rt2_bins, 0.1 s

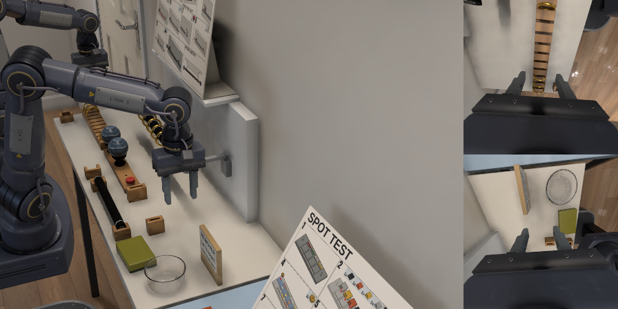R 392 -406 180, -1 0 -100, -100 -1 1, 50. L 355 399 152, 0 -1 -100, -100 -1 0, 62. Base. Camera 32 -1609 954, 33 82 -47, 92 -38 -2

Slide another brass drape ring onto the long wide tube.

0 128 128 128 128 128 128 138 128 138 114 128 128 128 111 128 128 128
